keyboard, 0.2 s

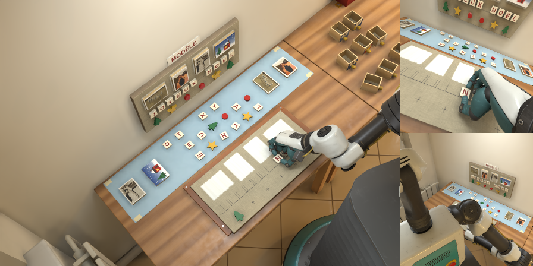R 139 1280 584, -27 94 -21, -62 0 78, 10, tips 17 29 107, 18 64 108, 6 44 66, -10 42 59, -22 41 54. Base. Camera 1298, -7 88 47, 100 8 0

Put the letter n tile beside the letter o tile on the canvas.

> thumb 0 -3 0 index 0 5 2
